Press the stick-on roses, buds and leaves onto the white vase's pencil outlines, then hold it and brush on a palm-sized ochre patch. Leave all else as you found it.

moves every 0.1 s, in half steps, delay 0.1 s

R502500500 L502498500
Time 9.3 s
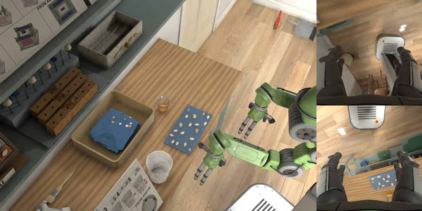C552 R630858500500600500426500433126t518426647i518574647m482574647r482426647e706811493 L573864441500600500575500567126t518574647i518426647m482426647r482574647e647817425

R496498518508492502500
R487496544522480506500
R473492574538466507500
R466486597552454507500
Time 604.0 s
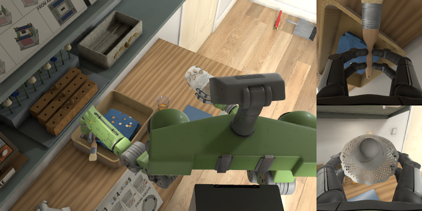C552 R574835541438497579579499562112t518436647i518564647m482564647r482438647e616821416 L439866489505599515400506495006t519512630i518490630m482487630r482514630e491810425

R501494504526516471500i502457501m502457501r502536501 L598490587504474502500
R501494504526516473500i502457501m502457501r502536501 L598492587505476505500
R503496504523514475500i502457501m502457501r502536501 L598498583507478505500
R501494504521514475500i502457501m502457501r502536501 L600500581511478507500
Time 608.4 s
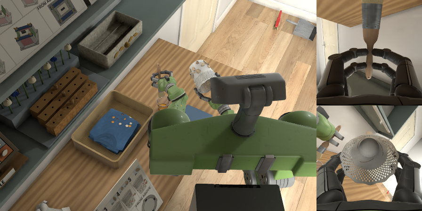C552 R575832545458486590575439526112t518435647i518563647m482564647r482438647e614828414 L515847571465530589407500463006t519512630i518490630m482487630r482514630e525818440

Ri502457501m502457501r502536501 L508546487
Ri502457501m502458501r502536501 L504554482
Ri502457501m502458501r502536501 L504554482
Ri502457501m502457501r502536501 L506556483
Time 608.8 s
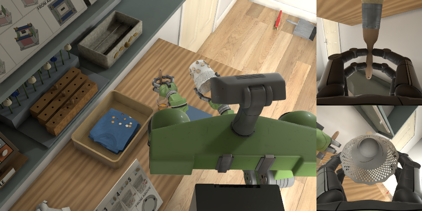C552 R575832545458486590575439526112t518435647i518563647m482564647r482438647e614828414 L517857569466526590407500464006t519512630i518490630m482487630r482514630e525820439

Ri502457501m502457501r502536501 L506552485
Ri502457501m502457501r502536501 L504544486
Ri502457501m502458501r502536501 L502534488
Ri502457501m502458501r502536501 L501524490
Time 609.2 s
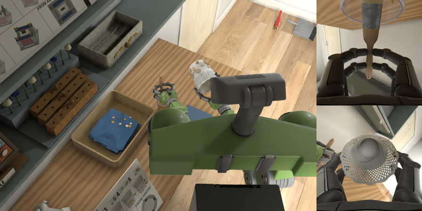C552 R575832545458486590575439526112t518435647i518563647m482564647r482438647e614828414 L518867567466526590407500464006t519512630i518490630m482487630r482514630e526821440

Ri502457501m502457501r502536501 L501514492
Ri502457501m502457501r502536501
Ri502457501m502457501r502536501 L500496498
Ri502458501m502458501r502536501 L498488500
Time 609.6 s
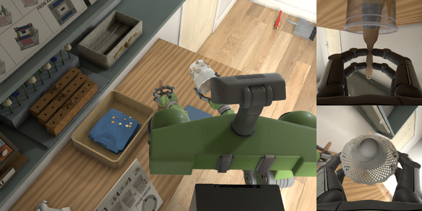C552 R575832545458486590575439526112t518435647i518563647m482564647r482438647e614828414 L518870566466526590407500464006t519512630i518490630m482487630r482514630e526820441

Ri502458501m502458501r502536501 L498476504
Ri502457501m502457501r502536501 L497460508
Ri502457501m502457501r502536501 L495448509
Ri502457501m502457501r502536501 L495442509
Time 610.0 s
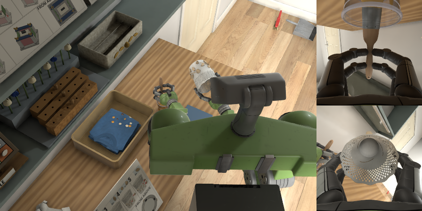C552 R575832545458486590575439526112t518435647i518563647m482564647r482438647e614828414 L518865568466526590407500464006t519512630i518490630m482487630r482514630e525821440

Ri502458501m502458501r502536501 L495440511
Ri502458501m502458501r502536501 L495440511
Ri502457501m502457501r502536501 L495440511
Ri502457501m502457501r502536501 L495450509
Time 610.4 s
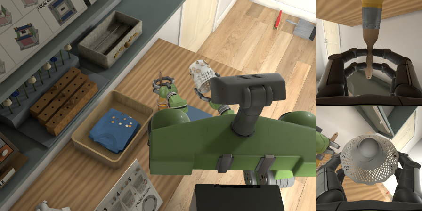C552 R575832545458486590575439526112t518436647i518564647m482564647r482438647e614828414 L517853570466526590407500464006t519512630i518490630m482487630r482514630e525819439

Ri502458501m502457501r502536501 L495456507
Ri502458501m502458501r502536501 L498476504
Ri502458501m502458501r502536501
Ri502457501m502457501r502536501
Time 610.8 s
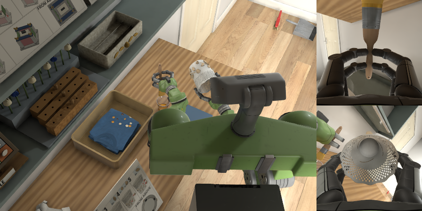C552 R575832545458486590575439526112t518436647i518564647m482564647r482438647e614828414 L516847572466526590407500464006t519512630i518490630m482487630r482514630e525818440

Ri502457501m502457501r502536501
Ri502458501m502458501r502536501 L503492494
Ri502458501m502458501r502536501 L509466489500506502500
Ri502458501m502458501r502536501 L519436480499514506500
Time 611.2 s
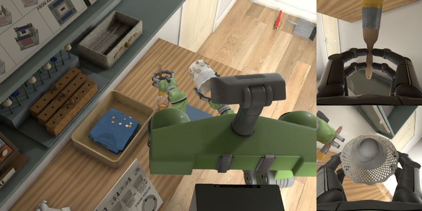C552 R575832545458486590575439526112t518435647i518563647m482564647r482438647e614828414 L516847572466526590407500464006t519512630i518490630m482487630r482514630e525818440

Ri502458501m502457501r502536501 L532408472501522508500
Ri502458501m502457501r502536501 L545394465499526510500
Ri502458501m502457501r502536501 L552388468499530510500
Ri502458501m502458501r502536501 L556390471497532508500
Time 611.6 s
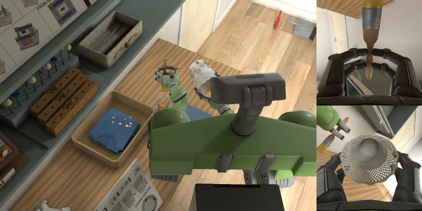C552 R575832545458486590575439526112t518435647i518564647m482564647r482438647e614828414 L524828566479525594402494479006t519512630i518490630m482487630r482514630e523817431

Ri502458501m502458501r502536501 L560394475497534506500
Ri502458501m502458501r502536501 L563394480495536505500
Ri502458501m502457501r502536501 L567394482496540503500
Ri502458501m502457501r502536501 L572394485496544501500
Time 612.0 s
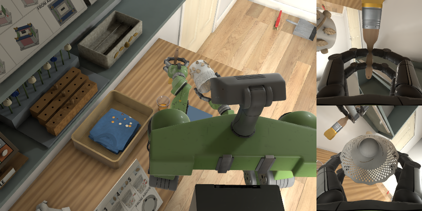C552 R575832545458486590575439526112t518436647i518564647m482564647r482438647e614828414 L537806562500527596401490503006t519512630i518490630m482487630r482514630e523812429

Ri502458501m502458501r502536501 L578398488494548499500
Ri502458501m502458501r502536501 L584404491494550497500
Ri502458501m502458501r502536501 L589414495495554495500
Ri502458501m502457501r502536501 L593428498495558493500
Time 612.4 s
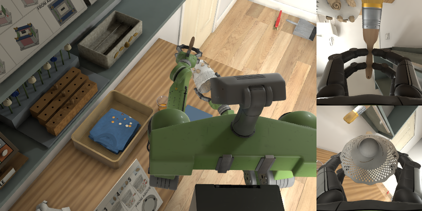C552 R575832545458486590575439526112t518436647i518564647m482564647r482438647e614828414 L554787560532530590407491536006t519512630i518490631m482487630r482514630e524803438

Ri502458501m502457501r502536501 L599444501497562490500
Ri502458501m502458501r502536501 L601464499500564488500
Ri502458501m502458501r502536501 L601490497504564486500
Ri502458501m502458501r502536501 L592514494506560487500
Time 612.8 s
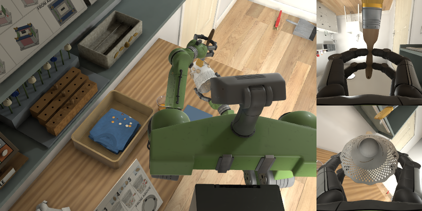C552 R575832545458486590575439526112t518436647i518564647m482564647r482438647e614828414 L575777559568528568430497571006t519512630i518490631m482487630r482514630e524796450

Ri502458501m502457501r502536501 L562532492505546489500
Ri502458501m502457501r502536501 L531536492503528494500
Ri502458501m502458501r502536501 L511526495500512498500
Ri502458501m502458501r502536501
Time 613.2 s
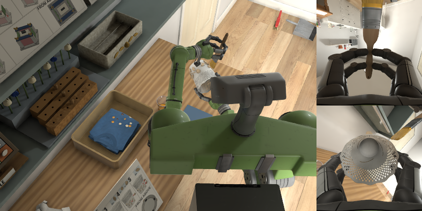C552 R575833546458486590575439526112t518435647i518564647m482564647r482438647e614828414 L587783558585521548452498588006t519512630i518490631m482487630r482514630e524795455

Ri502458501m502458501r502536501
Ri502458501m502457501r502536501 L499498496
Ri502458501m502457501r502536501 L499502496
Ri502458501m502458501r502536501 L497510496500502500500
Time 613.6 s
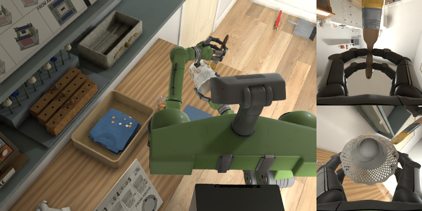C552 R575832545458486590575439526112t518435647i518564647m482564647r482438647e614828414 L587783558586521547452498588006t519512630i518490631m482487630r482514630e524795455

R502498498i502458501m502458501r502536501 L495518493
Ri502458501m502458501r502536501 L495518493
R500496498499500504500i502458501m502458501r502536501 L493512493500500498500
R500496498496498512500i502458501m502458501r502536501 L489502491503500494500
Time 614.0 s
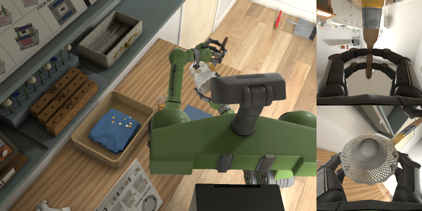C552 R576833546458486590575439526112t518436647i518564647m482564647r482438647e614828414 L586786557586521546453498588006t519512630i518490631m482487630r482514630e524797455

R500496498492498519500i502458501m502457501r502536501 L484496486505502491500
R501496496489496525500i502458501m502458501r502536501 L478494485508502487500
R499496496488496529500i502458501m502458501r502536501 L476496483508502485500
R500498498488496533500i502458501m502458501r502536501 L477496477508504483500
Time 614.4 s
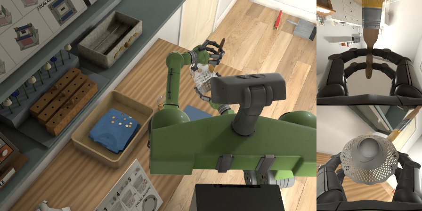C552 R576833545458486590582453531112t518435647i518563647m482564647r482438647e614827414 L583786555588513546454498589006t519512630i518490631m482487630r482514630e522801451

R500496498486494534500i502458501m502458501r502536501 L476496471508504481500
R500496498483494536500i502458501m502458501r502536501 L471496472508504481500
R500496498483494538500i502458501m502457501r502536501 L469498476511504479500
R500496498483494538500i502458501m502457501r502536501 L466500480511504479500t499492494
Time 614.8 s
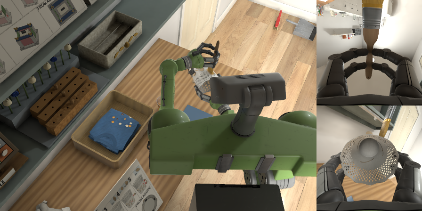C552 R575832545458486590590478538112t518436647i518564647m482564647r482438647e614827414 L577785550590499544456499590006t519512630i518490631m482487631r482514630e519806447

R502496498483494540500i502458501m502457501r502536501 L466502482511506477500
R502496498483494540500i502458501m502457501r502536501 L464502483511506479500
R500496498483494540500i502458501m502457501r502536501 L464504483511504479500
R501496496483494540500i502458501m502457501r502536501 L466506484509504479500
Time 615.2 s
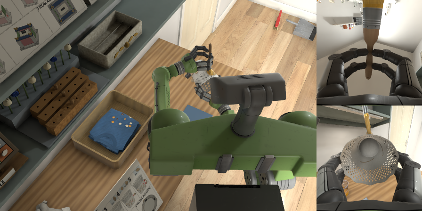C552 R576832546458486590590509543112t518436647i518564647m482564647r482438647e614826414 L570785547590482541458498591006t518512630i518490631m482486631r482514629e516810445

R501498496483494538500i502458501m502457501r502536501 L466508486509504479500
R501496496485494536500i502458501m502457501r502536501 L465508491509504479500
R500496498486494534500i502458501m502457501r502536501 L466508498508504481500
R500496498486496532500i502458501m502457501r502536501 L472508496508504483500
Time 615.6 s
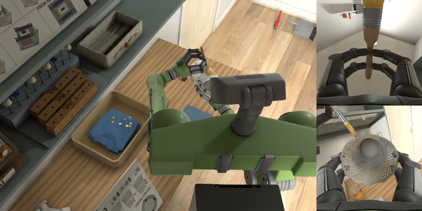C552 R576832545458486590582538544112t518436647i518564647m482564647r482438647e614825414 L563786545587466537460499592006t518512630i518490631m482486631r482514629e514812445

R500496498488496531500i502458501m502457501r502536501 L475508491508504485500
R500498498489496527500i502457501m502457501r502536501 L477510489508504485500
R502496498491496521500i502457501m502457501r502536501 L483504490505502489500
R502496496496498514500i502457501m502457501r502536501 L497492492500502500500
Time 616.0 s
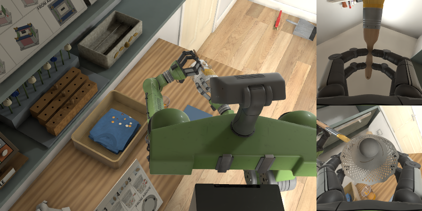C552 R575832546458486590570557542112t518436647i518564647m482564647r482438647e614825414 L557788544583455533463498593006t518512630i518490631m482486631r482513629e513812446

R501498496i502458501m502457501r502536501 L511482489496500512500
Ri502458501m502457501r502536501 L533476478491500523500
R500496498500500500500i502457501m502457501r502536501 L548480470488500531500
R502496496i502457501m502457501r502536501 L547486478488500531500i500512493m500514493r500485490
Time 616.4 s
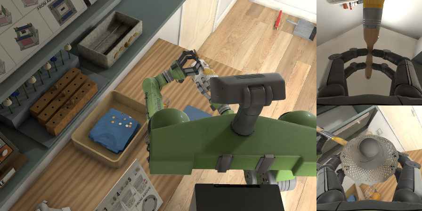C552 R575833546458486590568561541112t518436647i518564647m482564647r482438647e614825414 L561786541587465534463498593006t518512630i518490631m482486631r482513629e514813442

Ri502458501m502457501r502536501 L534496490491500523500
Ri502458501m502457501r502536501 L518504498494500513500
R500498500502500498500i502458501m502457501r502536501 L510506501
R498498500505502491500i502457501m502457501r502536501 L512502504499498506500
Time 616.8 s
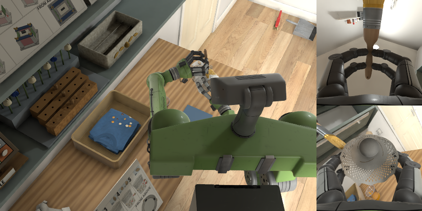C552 R576832545458486590568561541112t518436647i518564647m482564647r482438647e614825414 L567785540591479536463499593006t518512630i518490631m482486631r482514629e515812441

R500498498510504481500i502457501m502457501r502536501 L518496504496498512500
R501494496513504475500i502457501m502457501r502536501 L524494503494498515500
R501494496514504472500i502457501m502457501r502536501 L528492506494498515500
R501496496516504468500i502457501m502457501r502536501 L531494508494496515500
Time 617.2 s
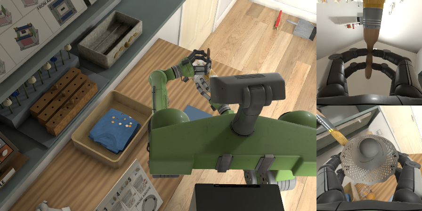C552 R576833545458486590576548543112t518436647i518564647m482564647r482438647e614826414 L571786541592488538462498592006t518512630i518490631m482486631r482513629e516810443

R500496498518504466500i502457501m502457501r502536501 L531494510492496517500
R500496498519506464500i502458501m502457501r502536501 L533496512490496519500t501492495r500485491
R500496498519506464500i502457501m502457501r502536501 L535496512491496521500
R498496498519506462500i502457501m502457501r502536501 L535500512491494521500
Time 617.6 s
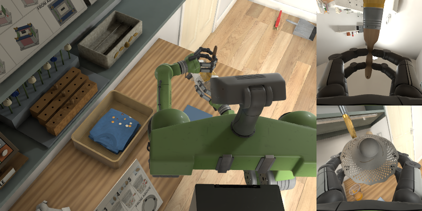C552 R576833545458486590586526544112t518436647i518564647m482564647r482438647e614826414 L577785544592500540460499592006t518512630i518490631m482486631r482513629e518808445

R500494498519506460500i502458501m502457501r502536501 L537500513491494521500
R500494498519506460500i502458501m502457501r502536501 L537502513489496521500
R500494498519506460500i502458501m502457501r502536501 L536502515491496521500t500493496m499515491
R498496498519506460500i502458501m502457501r502536501 L534506514491496521500
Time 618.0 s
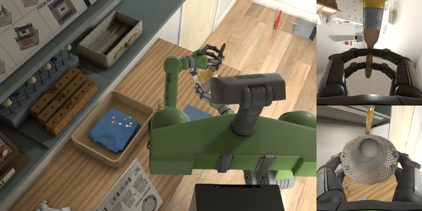C552 R576832546458486590591492541112t518436647i518564647m482564647r482438647e614827414 L585786548589519542457499590005t519512629i518490630m482486632r482514629e523801450

R498496498519506462500i502458501m502457501r502536501 L532506514491496521500
R500496498519506464500i502458501m502457501r502536501 L531508512492496519500
R501496496516506466500i502458501m502457501r502536501 L529508512492496517500
R501496496516506468500i502458501m502457501r502536501 L527508511492496515500
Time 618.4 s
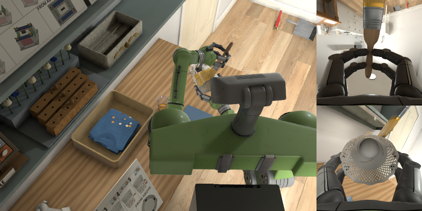C552 R576833546458486590586463534112t518436647i518563647m482564647r482438647e614828414 L591788551584534543455498589005t519512629i518491630m482486632r482514629e527796454

R498496498514504470500i502458501m502457501r502536501 L525508511492496515500
R500496498513504473500i502458501m502458501r502536501 L521508509494496513500
R500496498511504479500i502458501m502458501r502536501 L517504506496496512500
R500496498508502487500i502458501m502458501r502536501 L512498504497498506500
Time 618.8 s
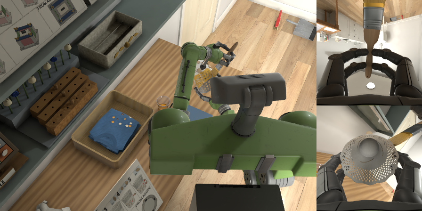C552 R576832545458486590579445528112t518435647i518563647m482564647r482438647e614828414 L596790554579544543453498588005t519512629i518491630m482486632r482514629e530792457

R498496498502500496500i502458501m502458501r502536501 L508484501
R499500496499500504500i502458501m502457501r502536501 L506468499502500498500
R499500496497500506500i502458501m502457501r502536501 L506456499502500496500i499512493m499516490r499485492
Ri502458501m502457501r502536501 L502468498
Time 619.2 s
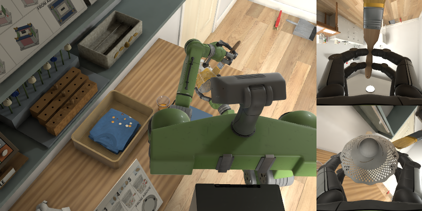C552 R576832545458486590577441526112t518436647i518564647m482564647r482438647e614829414 L598787555577547543453498588005t519512630i518491631m482486631r482514629e532788459

Ri502458501m502458501r502536501
Ri502458501m502458501r502536501
Ri502458501m502457501r502536501
Ri502458501m502457501r502536501 L499496494
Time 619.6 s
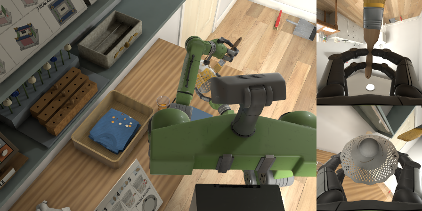C552 R576832545459486590577442527112t518436647i518564647m482564647r482438647e614828413 L598784555578546543453498588005t519512630i518491631m482486631r482514629e532788460

Ri502458501m502457501r502536501 L492490483500500502500
Ri502458501m502458501r502536501 L478488467498498504500
Ri502458501m502458501r502536501 L450502449491496509500
Ri502458501m502457501r502536501 L425520438486492512500
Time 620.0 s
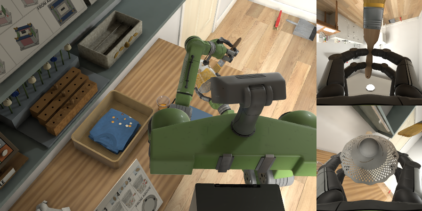C552 R576833546458486590577442527112t518436647i518564647m482564647r482438647e614828414 L596783552577547543452498588005t519512630i518491631m482486631r482514629e532789458

Ri502458501m502457501r502536501 L409540438484490516500
Ri502458501m502457501r502536501 L404556443481488520500t500493496m499516489r499486492
R500498498500500502500i502458501m502458501r502536501 L404568449477486523500
Ri502458501m502458501r502536501 L407572452475486525500
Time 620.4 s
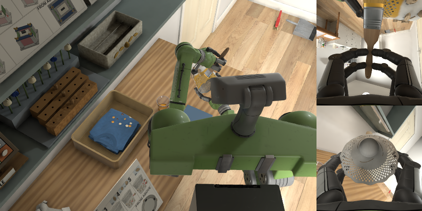C552 R575832545458486590577442527112t518436647i518564647m482564647r482438647e614828414 L577792539567561543445502583005t519512630i518491631m482486631r482514629e524795446

Ri502458501m502458501r502536501 L409574454472486527500
R500496498i502458501m502457501r502536501 L409576454472484529500
Ri502458501m502457501r502536501 L411578452472482529500
Ri502458501m502458501r502536501 L412580450470482528500
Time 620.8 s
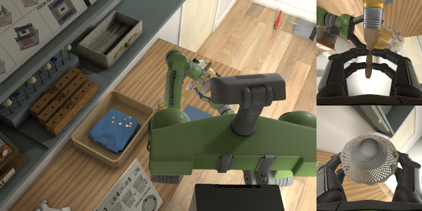C552 R576833546458486590577443527112t518436647i518564647m482564647r482438647e614828414 L561806532552577537436506577005t519512630i518491631m482486631r482514629e522796441

Ri502458501m502458501r502536501 L414578451470482528500r499486493
Ri502458501m502458501r502536501 L412580450470482530500
Ri502458501m502457501r502536501 L414580451472484529500
Ri502458501m502457501r502536501 L412578450472484529500
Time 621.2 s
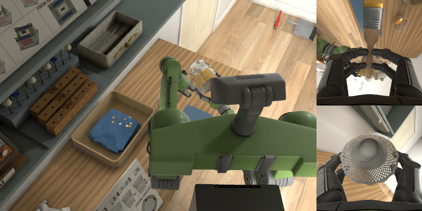C552 R575832545458486590577443527112t518436647i518564647m482564647r482438647e614828414 L540824520529592524425507566005t519512630i518491631m482486631r482514629e519799434

Ri502458501m502458501r502536501 L410576450474484527500
Ri502458501m502458501r502536501 L410574450477484525500
Ri502458501m502458501r502536501 L410574450479486522500
Ri502458501m502457501r502536501 L408570450481488520500
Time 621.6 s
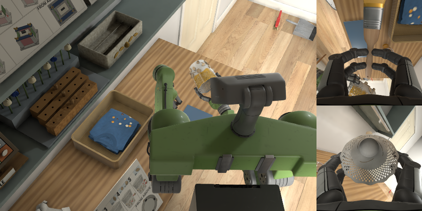C552 R576832545458486590577443527112t518436647i518564647m482564647r482438647e614828414 L521840511511599510417504556005t519512630i518491631m482486631r482514629e516802430

Ri502458501m502457501r502536501 L404566449484492516500
Ri502458501m502458501r502536501 L399560451488494513500
Ri502458501m502458501r502536501 L395554452493496509500
Ri502458501m502458501r502536501 L393548454
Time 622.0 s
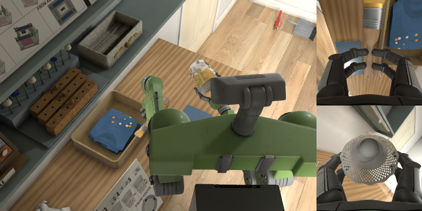C552 R575832545458486590577443527112t518436647i518564647m482564647r482438647e614828414 L501854501501600500414501551005t519512630i518491631m482486631r482514629e513807425

Ri502458501m502457501r502536501 L389542454t500494496i499512492m499517488r499486494
Ri502458501m502457501r502536501 L387534455
R502496498502500500500i502458501m502458501r502536501 L383524457
Ri502458501m502458501r502536501 L380518458
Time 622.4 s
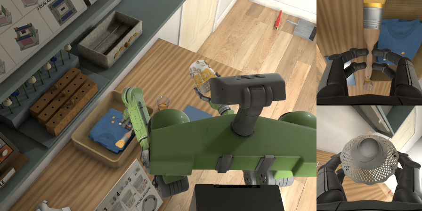C552 R575832545458486590577443527112t518436647i518564647m482564647r482438647e614828414 L478862492501600500414501551006t519512630i518491630m482487631r482514630e507811422

Ri502458501m502458501r502536501 L378512460
Ri502458501m502457501r502536501 L380506458
Ri502458501m502457501r502536501 L381502457
Ri502458501m502458501r502536501 L381500453
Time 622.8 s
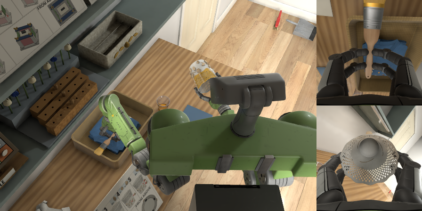C552 R576832546458486590577442527112t518436647i518564647m482564647r482438647e614828414 L456865485501600500414501551006t519512630i518491630m482487631r482514630e501812423

Ri502458501m502458501r502536501 L382498449
Ri502458501m502458501r502536501 L387500441
Ri502458501m502458501r502536501 L391506436
Ri502458501m502458501r502536501 L398516429
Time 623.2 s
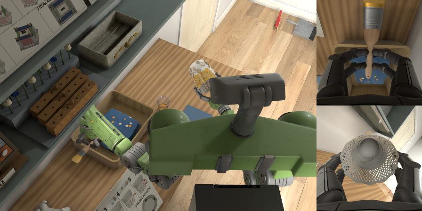C552 R575832546458486590577442527112t518436647i518564647m482564647r482438647e614828414 L429866473501600500414501551006t519512630i518491630m482487631r482514630e487810424

Ri502458501m502458501r502536501 L407530424
Ri502458501m502458501r502536501 L417548423
Ri502458501m502458501r502536501 L430570429
Ri502458501m502458501r502536501 L445588439
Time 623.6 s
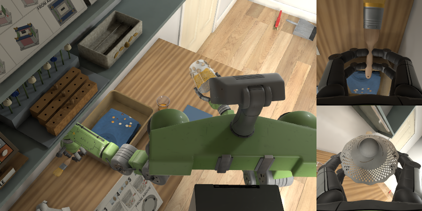C552 R575832546458486590577442527112t518436647i518564647m482564647r482438647e614828414 L413872459501600500414501551006t519512630i518491630m482487631r482514630e480810421

R502498498i502458501m502458501r502536501 L460604449
Ri502458501m502458501r502536501 L473606460
Ri502458501m502458501r502536501 L485588474
Ri502458501m502458501r502536501 L494562487
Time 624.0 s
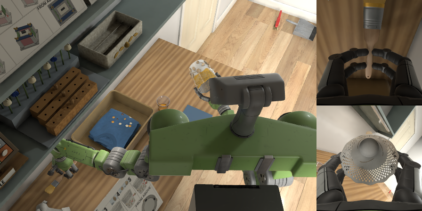C552 R575832546458486590577442527112t518436647i518564647m482564647r482438647e614828414 L403895448501600500414501551006t519512630i518491630m482487631r482514630e471811419

Ri502458501m502458501r502536501 L499538496
Ri502458501m502458501r502536501 L500524498
Ri502458501m502458501r502536501 L502514500
Ri502458501m502458501r502536501 L502508500
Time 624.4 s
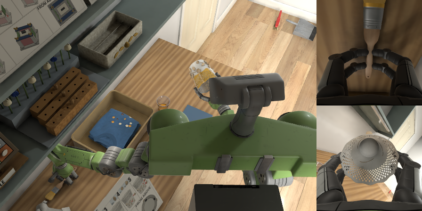C552 R575832546458486590577442527112t518436647i518564647m482564647r482438647e614828414 L402903447500600500414500551006t519512630i518491630m482487631r482514630e468811420

Ri502458501m502458501r502536501
Ri502458501m502458501r502536501
Ri502458501m502458501r502536501
Ri502458501m502458501r502536501
